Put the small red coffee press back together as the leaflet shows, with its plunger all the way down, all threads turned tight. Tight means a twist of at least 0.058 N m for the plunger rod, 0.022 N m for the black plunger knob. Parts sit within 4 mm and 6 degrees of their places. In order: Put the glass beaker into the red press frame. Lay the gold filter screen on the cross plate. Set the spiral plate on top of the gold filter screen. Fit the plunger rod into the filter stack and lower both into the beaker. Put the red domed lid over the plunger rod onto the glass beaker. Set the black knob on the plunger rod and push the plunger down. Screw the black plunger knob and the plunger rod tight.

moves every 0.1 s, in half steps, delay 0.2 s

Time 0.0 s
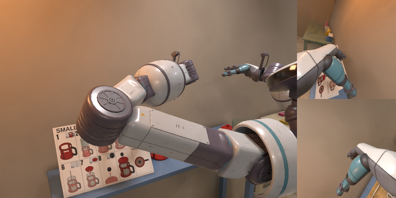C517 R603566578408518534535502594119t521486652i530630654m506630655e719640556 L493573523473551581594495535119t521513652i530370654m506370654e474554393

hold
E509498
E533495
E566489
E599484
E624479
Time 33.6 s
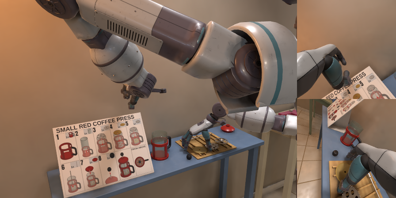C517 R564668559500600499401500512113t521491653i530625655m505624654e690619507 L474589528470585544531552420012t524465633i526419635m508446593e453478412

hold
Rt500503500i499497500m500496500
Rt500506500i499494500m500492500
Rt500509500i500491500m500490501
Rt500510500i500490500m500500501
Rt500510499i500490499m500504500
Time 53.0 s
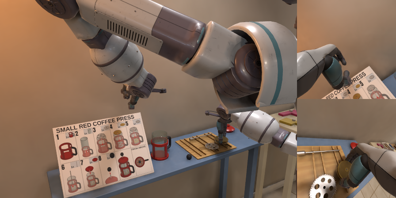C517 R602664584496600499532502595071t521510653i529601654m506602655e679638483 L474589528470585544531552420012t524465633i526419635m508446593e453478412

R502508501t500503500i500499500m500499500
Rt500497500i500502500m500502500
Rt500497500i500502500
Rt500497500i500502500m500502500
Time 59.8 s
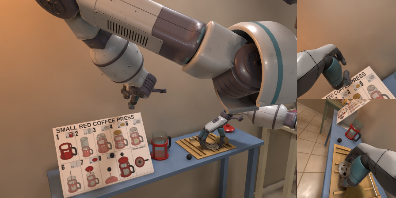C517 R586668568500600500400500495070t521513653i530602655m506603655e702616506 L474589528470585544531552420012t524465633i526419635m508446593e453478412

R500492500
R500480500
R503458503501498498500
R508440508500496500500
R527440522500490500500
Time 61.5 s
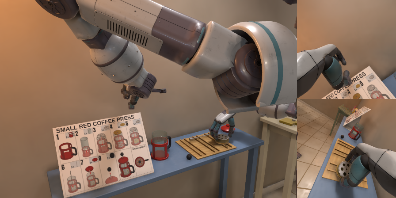C517 R605661582500600500403500474070t521513653i530602655m506603654e706607513 L474589528470585544531552420012t524465633i526419635m508446593e453478412

R495502502
R496504500
R500506500
R500508500
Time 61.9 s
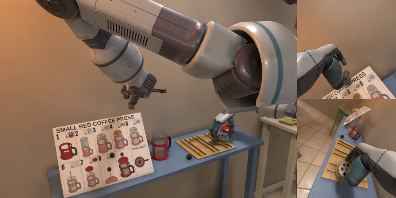C517 R604661583500600500403500474070t521513653i530602655m506603654e705607513 L474589528470585544531552420012t524465633i526419635m508446593e453478412

R500506500
R500504500
R500504500
hold
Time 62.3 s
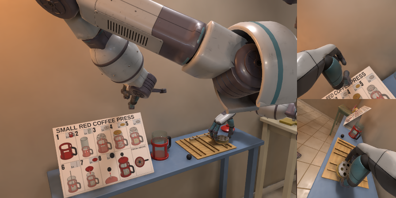C517 R604662583500600500403500474070t521513653i530602655m506603654e705608513 L474589528470585544531552420012t524465633i526419635m508446593e453478412

hold
hold
R499500497
R498500495
hold
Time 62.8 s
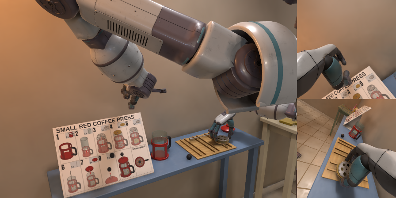C517 R604663583500600500403500474070t521513653i530602655m506603654e705608513 L474589528470585544531552420012t524465633i526419635m508446593e453478412

hold
R500502500
R500504500
R500506500
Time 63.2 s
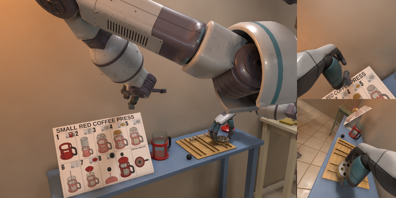C517 R604663582500600500403500474070t521513653i530602655m506603654e705608513 L474589528470585544531552420012t524465633i526419635m508446593e453478412

R500506500
R500506500
R500506500
R500506500t502511500i499493500
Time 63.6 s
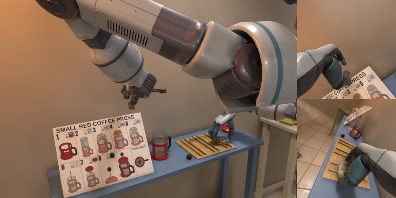C517 R604664582500600500403500474070t521513653i530602655m506603654e705608512 L474589528470585544531552420012t524465633i526419635m508446593e453478412

hold
hold
R500504500
R500506500
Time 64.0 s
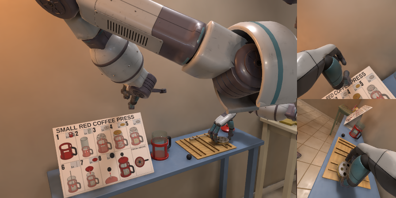C517 R604665582500600500403500474070t522513653i529603655m506603654e705608512 L474589528470585544531552420012t524465633i526419635m508446593e453478412

R500506500
R499502502
hold
R500502500
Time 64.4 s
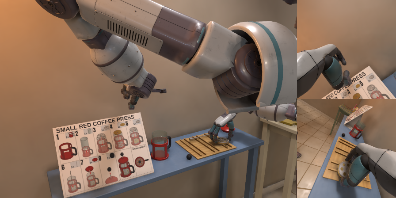C517 R604665582500600500403500474070t523513653i529603655m506603654e705609512 L474589528470585544531552420012t524465633i526419635m508446593e453478412

Rt499511499m501497500
hold
hold
hold
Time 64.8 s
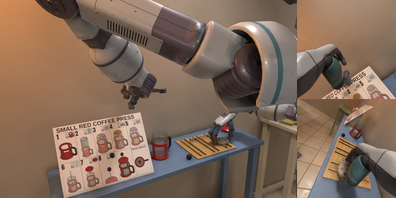C517 R604666582500600500403500474070t522513653i529603655m506603654e705609512 L474589528470585544531552420012t524465633i526419635m508446593e453478412

L498500499e498504495
Le493514486
L496498498500498500500e490522483
L494498498e488526477
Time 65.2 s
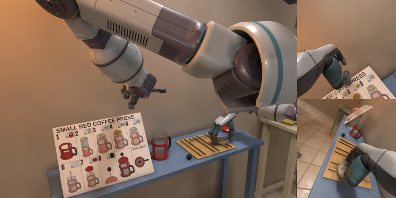C517 R604666582500600500403500474070t522513653i529603655m506604655e705609512 L474589528470585544531552420012t524465633i526419635m508446593e452480411

L493494497502498501500e487530470
L493500495501498503500e480544465
L493500495e480550461
L493496497502498501500e478558454
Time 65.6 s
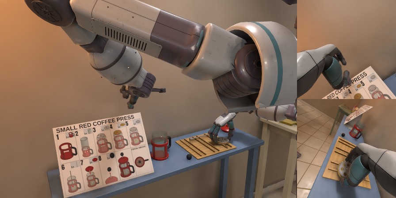C517 R604666582500600500403500474070t521513653i529603655m506604655e705609512 L473588527469585543532552421012t524465633i526419635m508446593e449487406

L492502494500498500500e480566455
L493498495e483568454
L495500496500498500500e484574456
L497500497e488580456
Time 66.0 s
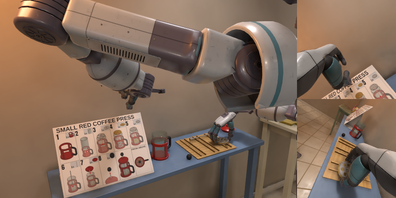C517 R604666582500600500403500474070t521513653i529603655m506604655e705609512 L471588526467584543532553421012t524465633i526419635m508446593e445499396

L497502497500498500500e488586458
L499500497e491590459
L501500498e494592463
L503502499e499592467
